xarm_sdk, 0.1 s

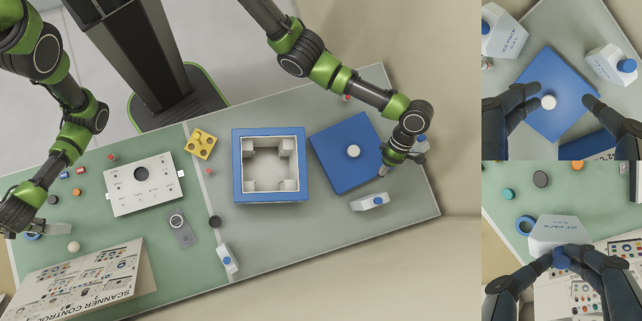R 289 -591 194, 15 -9 -99, 53 85 0, 14, tips 0 -19 145, 12 12 146, -12 13 147. L 735 422 214, 15 8 -98, 47 -88 0, 51, tips 0 35 145, 12 -34 146, -12 -34 146. Base. Camera 612 -54 1350, -12 9 -99, 57 82 1
right.set_servo_cartesian([288.9, -590.9, 193.5, 179.9, 9.9, 147.9])
right.set_gripper_position(93)
right.move_thumb(0.0, -18.6, 144.6)
right.move_index(11.5, 11.8, 145.8)
right.move_middle(-11.5, 12.8, 146.6)
left.set_servo_cartesian([734.9, 421.7, 214.2, -179.9, -10.1, 27.9])
left.set_gripper_position(346)
left.move_thumb(0.0, 34.6, 145.0)
left.move_index(11.5, -33.9, 146.5)
left.move_middle(-11.5, -33.9, 146.5)
base.move(0.0, 0.0, 0.0)

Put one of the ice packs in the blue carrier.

right.set_servo_cartesian([319.6, -560.4, 243.9, 179.9, 9.9, 155.4])
right.set_gripper_position(0)
right.move_thumb(0.0, 2.4, 135.7)
right.move_index(11.5, -4.2, 138.8)
right.move_middle(-11.5, -6.2, 138.6)
left.set_servo_cartesian([734.8, 422.2, 214.0, -179.9, -10.1, 27.9])
left.set_gripper_position(352)
left.move_thumb(0.0, 34.9, 145.0)
left.move_index(11.5, -34.5, 147.0)
left.move_middle(-11.5, -34.5, 147.0)
